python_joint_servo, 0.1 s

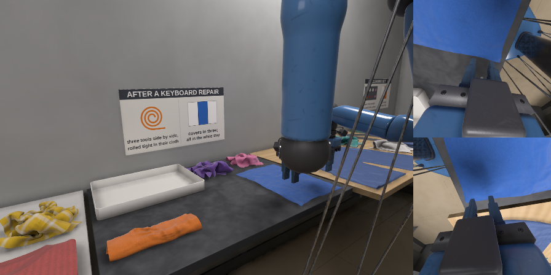R joints 3 -22 123 0 -101 -92, 299 -226 82, 0 0 -100, 100 -1 0, 29. L joints -48 -4 108 0 -103 -42, 300 -26 82, 0 0 -100, -100 0 0, 29. Torso joints 768. Base. Camera -191 600 388, 85 -49 -20, -51 -86 -4
right.servo_j([0.046, -0.381, 2.140, -0.003, -1.757, -1.606])
right.gripper.move(0.029)
left.servo_j([-0.833, -0.075, 1.881, 0.002, -1.805, -0.739])
left.gripper.move(0.029)
torso.move(0.768)
base.move(0.000, 0.000, 0.000)

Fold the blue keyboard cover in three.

right.servo_j([0.046, -0.380, 2.149, -0.003, -1.766, -1.607])
left.servo_j([-0.833, -0.074, 1.889, 0.002, -1.813, -0.739])
torso.move(0.759)
